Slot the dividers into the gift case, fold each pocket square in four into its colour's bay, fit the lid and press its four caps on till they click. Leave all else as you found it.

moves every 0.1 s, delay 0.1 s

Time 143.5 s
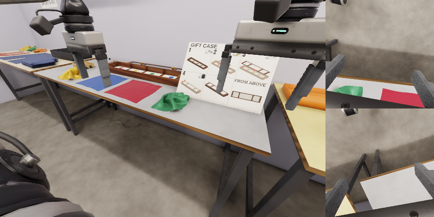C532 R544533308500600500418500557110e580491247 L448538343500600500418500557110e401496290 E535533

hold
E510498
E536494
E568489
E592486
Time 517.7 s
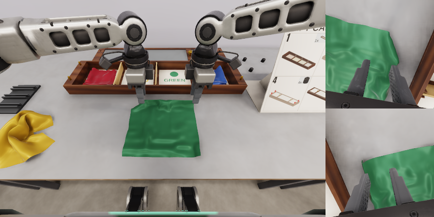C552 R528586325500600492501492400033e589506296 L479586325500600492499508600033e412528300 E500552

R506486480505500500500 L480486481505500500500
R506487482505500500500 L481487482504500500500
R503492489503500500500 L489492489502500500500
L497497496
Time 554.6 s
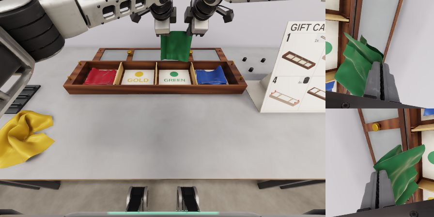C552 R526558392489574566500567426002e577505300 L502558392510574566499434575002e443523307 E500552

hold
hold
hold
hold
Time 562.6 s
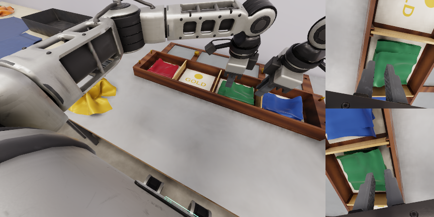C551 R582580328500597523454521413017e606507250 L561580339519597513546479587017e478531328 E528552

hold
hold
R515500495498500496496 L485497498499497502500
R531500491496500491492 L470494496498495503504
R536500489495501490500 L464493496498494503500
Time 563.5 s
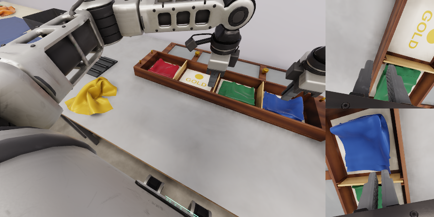C551 R604580322521597513458521412000e608506247 L539576337509599511535486593023e462528333 E528552

R531505491495501491500e504509499 L464495497497493504500
R527508493497500494500 L464497497498492503500
R523511496499500498500 L464499497498491501503
R520514498 L464500497498490501500
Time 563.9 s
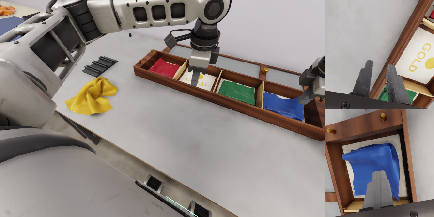C551 R616583319529595508459520411000e610509246 L523574335505599509524490597024e449528333 E528552

R517515499 L464501498498490501503
R515516499 L464501498498490501500
R512517500e505516499 L464501498498490501500
R509518500e504516501 L464502498498491500500
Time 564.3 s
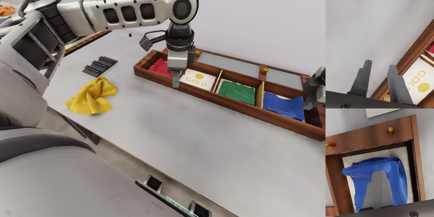C551 R623590319529595508459520411000e612515246 L507575334502600507509493599027e434529331 E528552

R507518500e502513502 L464502498498491500500
R504518501 L464502498498490501500
R502517501 L464501498498490501503
R501512501 L464501498498490501500
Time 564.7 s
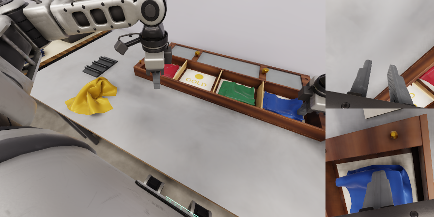C551 R625599319529595508459520411000e613521247 L491576333502600505494496600030e418530325 E528552

R500506500 L464501498498490501500
R500504500 L464502498498490501500
R500503500 L464503498498490500500
R500502500 L466504498498490500500
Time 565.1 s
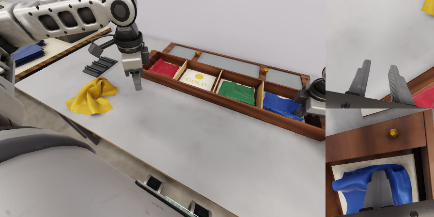C551 R625601319529595508459520411000e612522247 L475577332501600502478498598030e404530316 E528552

L467505498498491501500
L469508499499491501500
R499499500 L471511499500491500500
R498490499 L473513499500491500500
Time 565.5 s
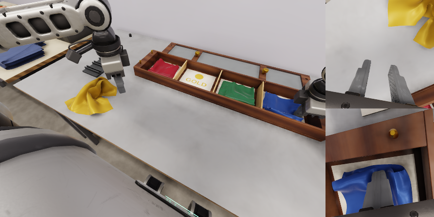C551 R625601319529595508459520411000e613522247 L461580331500600500465500594030e394531305 E528552

R496480498 L473514499500491500500
R495474498 L474514499500491500500
R494474498e500485495 L474515500500491500500
R490476494e500483494 L474515500500491500500
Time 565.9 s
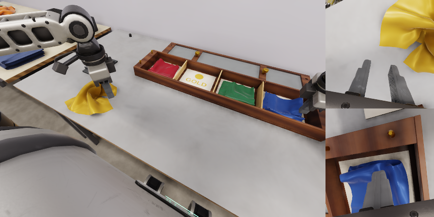C551 R623591318529595508459520411000e613516245 L449586331501600500452500588030e387530295 E528552

R484477490 L476514499500491501500
R481478488 L486509499
R482480488 L495503500
R489488493 L499500500500500500500
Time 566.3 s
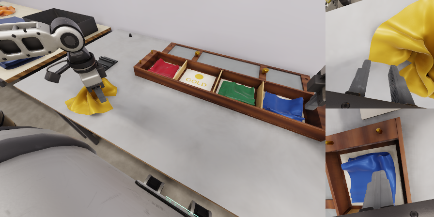C551 R616581313529595508459521411000e614510240 L443590331500600500445500584030e384529289 E528552

R496496498
hold
hold
R510505510501500499500 L501511501
R520511521503499498500 L502522501
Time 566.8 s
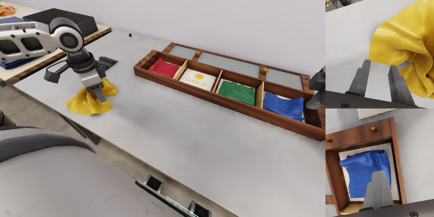C551 R615580313529595508459521411000e614510241 L443591331500600501445500584030e384529290 E528552

R524514524504499498500 L502525501
R523514523504499498500 L501523501
R521514521504499498500e495512513 L500517501
R518516519504499498500e494509512 L500510500
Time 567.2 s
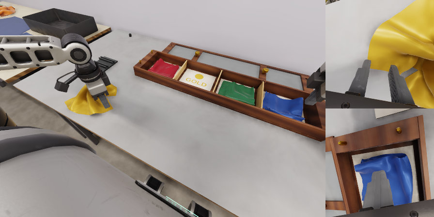C551 R625586323532594514460526412000e612516247 L443601331500600500445500584030e385530292 E528552

R515517516503499498500e495513511 L500506500
R512520512e495516511 L500506500500500500496
R509522509 L500504500
R506522507 L500503500500500500490
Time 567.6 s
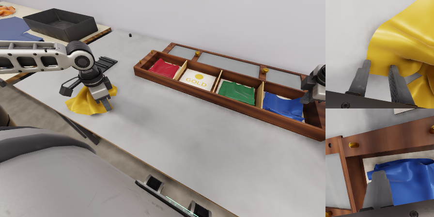C551 R631594330533593517462529412000e609523252 L443604331500600500445500584027e386530292 E528552

R503516505
R501510502
R500504501
hold
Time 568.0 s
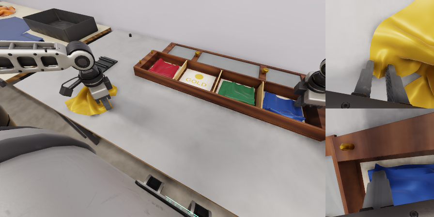C551 R633600331533593517462530413000e608526254 L443604331500600500445500584021e386530292 E528552

hold
L500503500500500500495
hold
hold
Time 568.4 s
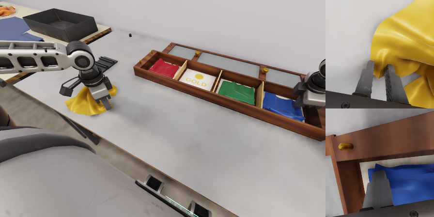C551 R633600331534593517462530413000e608526254 L444604331500600500445500584016e386530292 E528552

hold
L499503500500500500494
hold
hold
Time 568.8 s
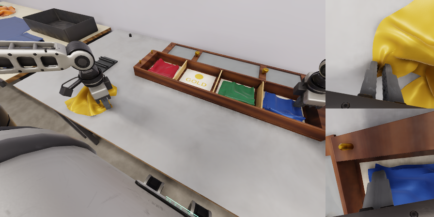C551 R633600331534593517462530413000e608526254 L444604331500600501445500584010e385530292 E528552

hold
R499495500 L499503500499500500497
R495483498
R493474496 L499503500500500500495
R492472496
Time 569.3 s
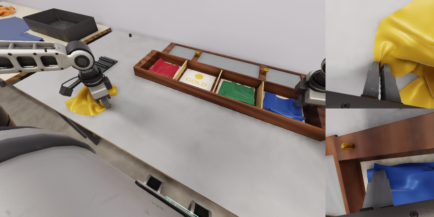C551 R631596330534593517462530412000e609522252 L443604331500600500445500584002e385530292 E528552

R488475492499500501500e503480490 L499502499
R481479484498500502500 L499501499
R477482478496501502500 L500500500
R475484477496501502500 L500499500
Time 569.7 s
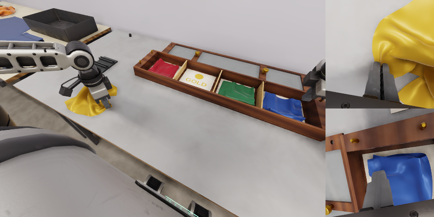C551 R625585325532593515461528412000e612514246 L443604331501600500445500584002e385530292 E528552

R475484478496501502500
R475483477496502502500e501484489
R480487482496501502500
R490494492
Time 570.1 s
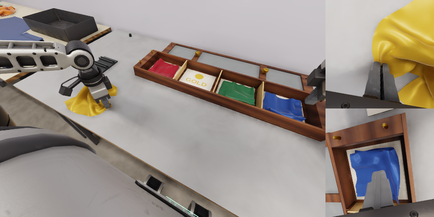C551 R614578315530595510459522411000e613508241 L443603331500600500445500584002e385530292 E528552

hold
R500501500 L500500500
hold
R499500496499499501510 L503499499
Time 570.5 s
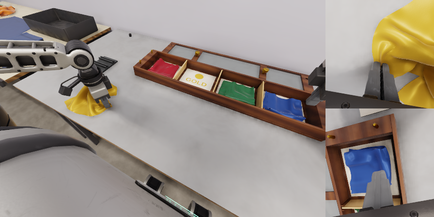C551 R613577314529595508459520411000e613507241 L443603331500600500445500584002e385530292 E528552

R496499490498496504506 L508498497
R493498486498493505508 L511497495
R492498484498492505500 L512497495
R492498484497492505503 L516498493
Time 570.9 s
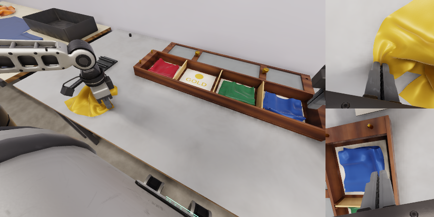C551 R610576309524597508465516408006e615508236 L447602330500600500445500584002e387531294 E528552

R492498484497493505500 L525499490
R492498484497493505503 L530500487
R493498485497492506500 L531500486
R493498485497492506503e504499487 L532500486e519504525
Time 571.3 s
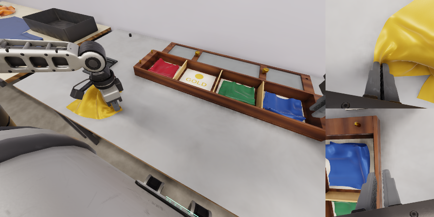C551 R607575302515599506475509404012e618509230 L458602325500600500445500584002e392534303 E528552

R492499484497493505500 L532500486
R492499484498493505503 L531499487
R493498484498492505500 L531500485
R493498484497492505500 L532500486
